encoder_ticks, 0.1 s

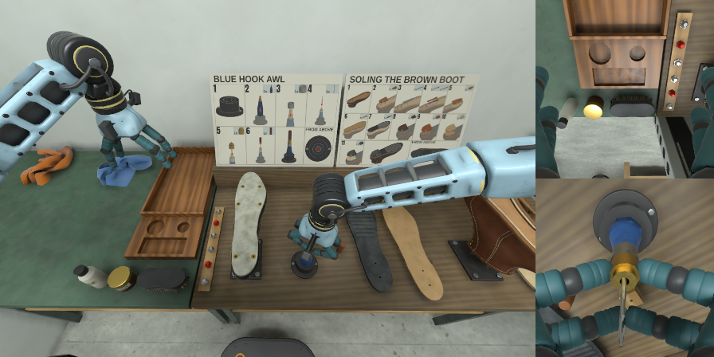R joints 105 35 -124 121 -93 62 -159, 368 -111 95, 0 0 -100, 46 89 0, 12, tips 19 -14 108, 19 14 108, -19 7 103, -19 -6 103. L joints 78 55 -57 93 -96 113 -56, 497 313 286, 0 0 -100, 0 -100 0, 112, tips 19 66 131, 19 -66 131, -19 -66 131, -19 66 131. Torso joints 727. Base. Camera 133 2 625, 67 1 -74, 2 -100 0
3242,2446,634,3428,992,2753,239,12,19,-14,108,19,14,108,-19,7,103,-19,-6,103,2935,2676,1395,3101,952,3331,1413,112,19,66,131,19,-66,131,-19,-66,131,-19,66,131,727,0,0,2048

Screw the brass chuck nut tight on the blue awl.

3238,2471,636,3452,975,2760,579,0,19,-8,104,19,4,101,-19,5,103,-19,-4,102,2935,2676,1395,3102,952,3331,1413,112,19,66,131,19,-66,131,-19,-66,131,-19,66,131,727,0,0,2048
